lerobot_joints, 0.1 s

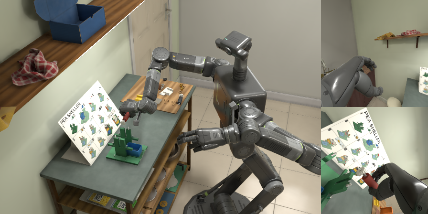R joints 102 19 -116 95 -128 104 -81, 533 -185 199, 4 -51 -86, 84 -44 30, 20, tips 16 29 124, 24 64 125, 7 64 125, -11 43 56, -22 42 51. L joints 84 118 -48 123 -70 41 -140, 335 421 507, 61 -45 -66, -80 -35 -50, 61, tips 15 -8 124, 24 -85 125, 6 -85 125, -10 -40 66, -21 -39 59. Torso joints 367. Base. Camera 557 1368 1382, -11 -80 -59, -99 16 -3
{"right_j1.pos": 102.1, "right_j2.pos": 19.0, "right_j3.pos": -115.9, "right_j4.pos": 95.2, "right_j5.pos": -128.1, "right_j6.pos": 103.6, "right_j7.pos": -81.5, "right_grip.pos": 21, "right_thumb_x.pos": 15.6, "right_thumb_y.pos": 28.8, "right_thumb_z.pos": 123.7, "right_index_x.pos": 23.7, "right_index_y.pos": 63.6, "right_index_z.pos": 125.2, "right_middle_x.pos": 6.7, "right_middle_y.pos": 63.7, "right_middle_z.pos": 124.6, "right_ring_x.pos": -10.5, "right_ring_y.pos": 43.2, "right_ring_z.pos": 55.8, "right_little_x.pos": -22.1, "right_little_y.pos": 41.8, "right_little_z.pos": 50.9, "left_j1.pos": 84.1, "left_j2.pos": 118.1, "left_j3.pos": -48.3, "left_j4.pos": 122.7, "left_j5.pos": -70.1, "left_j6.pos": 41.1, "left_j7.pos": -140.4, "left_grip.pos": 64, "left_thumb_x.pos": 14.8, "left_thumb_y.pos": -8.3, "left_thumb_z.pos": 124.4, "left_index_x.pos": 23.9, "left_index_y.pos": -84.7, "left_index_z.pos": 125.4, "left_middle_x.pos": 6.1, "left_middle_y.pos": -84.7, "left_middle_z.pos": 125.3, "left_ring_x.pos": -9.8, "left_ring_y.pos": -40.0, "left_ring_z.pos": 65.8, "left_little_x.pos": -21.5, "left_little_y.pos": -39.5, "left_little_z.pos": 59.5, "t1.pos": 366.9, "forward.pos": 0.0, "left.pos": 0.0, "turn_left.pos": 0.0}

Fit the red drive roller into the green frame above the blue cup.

{"right_j1.pos": 99.5, "right_j2.pos": 9.1, "right_j3.pos": -116.2, "right_j4.pos": 84.0, "right_j5.pos": -127.7, "right_j6.pos": 103.3, "right_j7.pos": -81.1, "right_grip.pos": 5, "right_thumb_x.pos": 17.4, "right_thumb_y.pos": 48.1, "right_thumb_z.pos": 117.5, "right_index_x.pos": 22.0, "right_index_y.pos": 53.4, "right_index_z.pos": 122.2, "right_middle_x.pos": 5.8, "right_middle_y.pos": 55.7, "right_middle_z.pos": 121.6, "right_ring_x.pos": -10.7, "right_ring_y.pos": 43.5, "right_ring_z.pos": 55.5, "right_little_x.pos": -21.6, "right_little_y.pos": 41.4, "right_little_z.pos": 50.6, "left_j1.pos": 84.0, "left_j2.pos": 118.0, "left_j3.pos": -48.0, "left_j4.pos": 122.8, "left_j5.pos": -70.1, "left_j6.pos": 41.2, "left_j7.pos": -140.2, "left_grip.pos": 64, "left_thumb_x.pos": 14.9, "left_thumb_y.pos": -8.1, "left_thumb_z.pos": 124.3, "left_index_x.pos": 23.8, "left_index_y.pos": -84.9, "left_index_z.pos": 125.4, "left_middle_x.pos": 6.0, "left_middle_y.pos": -84.9, "left_middle_z.pos": 125.3, "left_ring_x.pos": -9.8, "left_ring_y.pos": -40.0, "left_ring_z.pos": 65.9, "left_little_x.pos": -21.3, "left_little_y.pos": -39.5, "left_little_z.pos": 59.5, "t1.pos": 366.2, "forward.pos": -0.1, "left.pos": 0.0, "turn_left.pos": 0.0}
